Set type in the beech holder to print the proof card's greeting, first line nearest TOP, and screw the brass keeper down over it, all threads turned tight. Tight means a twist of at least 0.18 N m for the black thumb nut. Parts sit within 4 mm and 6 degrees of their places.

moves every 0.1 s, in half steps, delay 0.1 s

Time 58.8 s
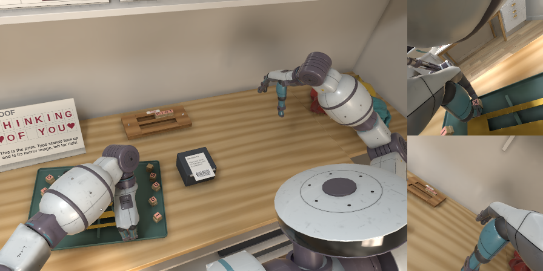C547 R594696487500600500461500592119t521486652i530630654m506630655e698705440 L472749373500600500465500594006t522461653i524424655m509446592e421689301

Lt501489497i502512496m500500496
Lt502484495i503515495
Lm500500496
Lt502484495i502515495m500500496
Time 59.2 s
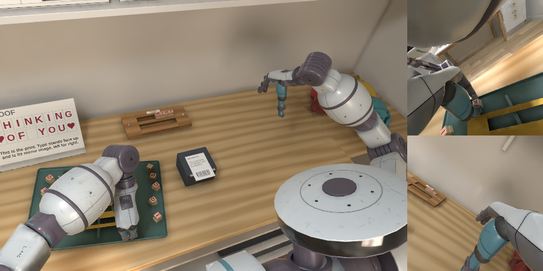C547 R594696487500600500461500592119t521486652i530630654m506630655e698705440 L472749373500600500465500594003t522460653i525426655m509446589e421689302

Lm500500496
L500498500m500500496
L500490500m500500496
L501478502
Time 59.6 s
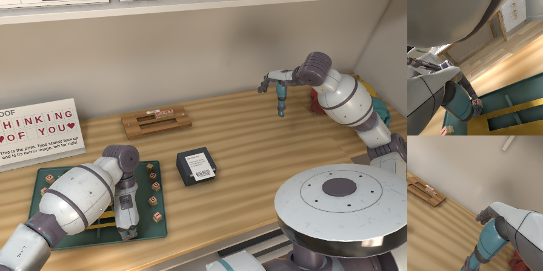C547 R594696487500600500461500592119t521486652i530630654m506630655e698705440 L472749373500600500465500594003t522459653i524426654m509446584e421689301

L503456505500498500500t502485496m500500496
L503438514500492500500e500476509
L504440536497476499500e501474524
L505456560497458499500m500499499
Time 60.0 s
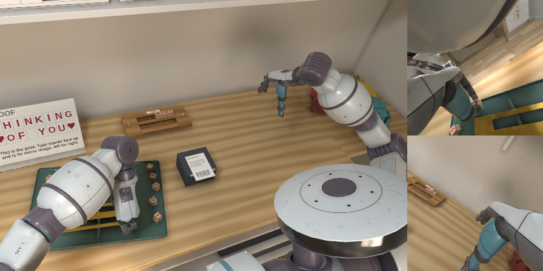C547 R594696487500600500461500592119t521486652i530630654m506630655e698705440 L473739375500600500461500592003t522460653i524426654m509446580e421686302

L506478593497438499500
L506494615498422501500
L506502629498412501500e507494550
L508502632500408500500e508496547
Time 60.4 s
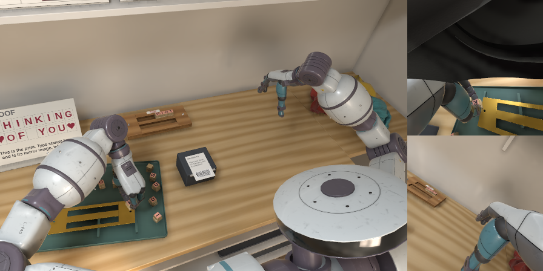C547 R594696487500600500461500592119t521486652i530630654m506630655e698705440 L474735395500600497424502565004t522460653i524426654m509445579e421684312

L507500635501406502500e507494537
L508504634501406502500e507502537
L507502637503406501500e508494534
L507504637503406501500e508496534
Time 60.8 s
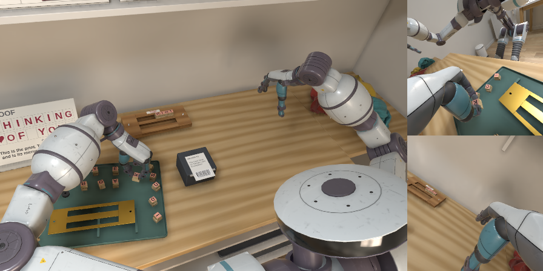C547 R594696487500600500461500592119t521486652i530630654m506630655e698705440 L476735422500600494400500504004t522460653i524426654m509445579e423683322

L507500635502406504500e510484533
L508502634502406504500e512478539
L507498637503408505500
L508502634503408505500
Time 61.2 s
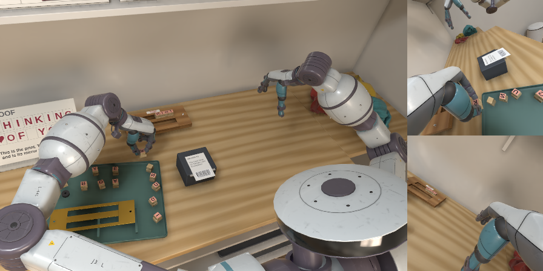C547 R594696487500600500461500592119t521486652i530630654m506630655e698705440 L477735450502600492419497441004t522459653i524426654m509445579e426679332

L508502630503412505500e528456562
L508502621503416505500
L508500619502418508500
L508502616502418508500e559446591
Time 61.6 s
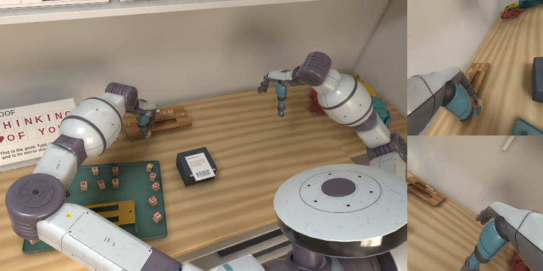C547 R594696487500600500461500592119t521486652i530630654m506630655e698705440 L479735476503600491468493406004t522459653i524426654m509445579e432671346

L509500618502420508500e571446599
L507500617500420509500e585458608
L506502606500428509500e589474608
L506510580500446509500e574490582
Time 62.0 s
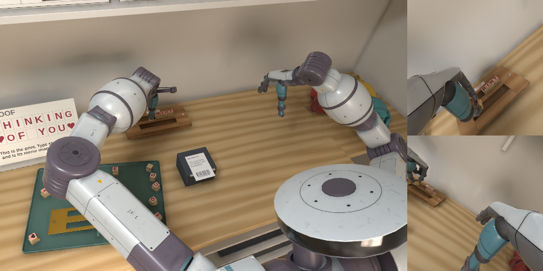C547 R594696487500600500461500592119t521486652i530630654m506630655e698705440 L480735500505599491524490403004t522459653i524426654m509445579e446662367

L503514552502466508500e553498557
L499520525503482505500e528500531
L498514510e510502511
hold
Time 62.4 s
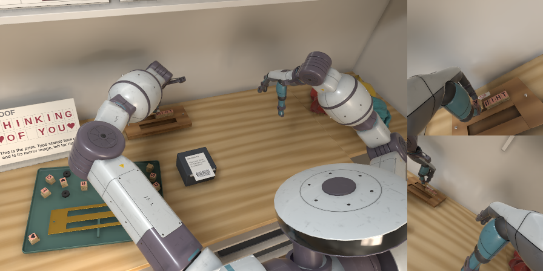C547 R594696487500600500461500592119t521486652i530630654m506630655e698705440 L480738509504600491545491411004t522459653i524426654m509445579e458661380

L500508500
hold
hold
hold
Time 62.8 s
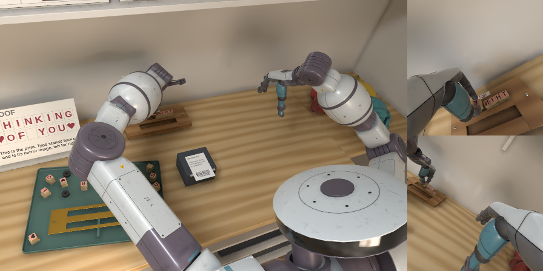C547 R594696487500600500461500592119t521486652i530630654m506630655e698706440 L480739509503600492545492411004t522459653i524426654m509445579e458662380

hold
hold
L502508499
L501516497498498501500
L501522497
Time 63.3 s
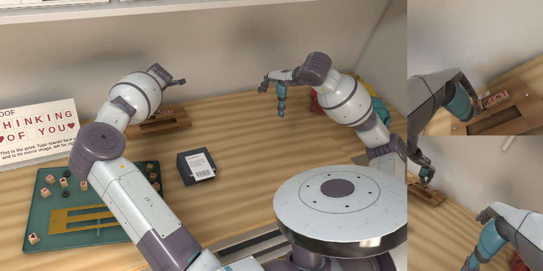C547 R594696487500600500461500592119t521486652i530630654m506630655e698706440 L481740509503600492545492411004t522459653i524426654m509445579e458662380

L501520502500500500500
L501518502
L500514500
L500508500
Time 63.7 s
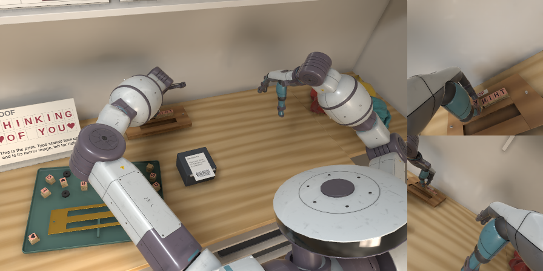C547 R594696487500600500461500592119t521486652i530630654m506630655e698706440 L481744509503600492545491411004t522459653i524426654m509445579e458664381

L499504503
L498500505
L498502505
L499504503
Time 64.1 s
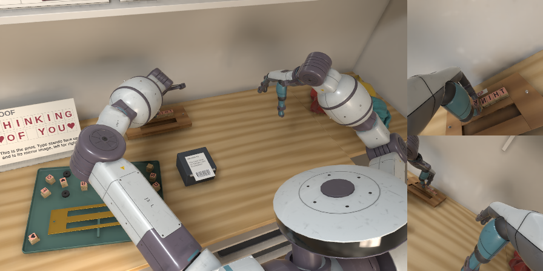C547 R594696487500600500461500592119t521486652i530630654m506630655e698706440 L480745510503600492545491411004t522459653i524426654m509445579e458665381

L500508500
L502508495509500505500e491492491
L505508491517500507500e484486481
L507504492517500507500
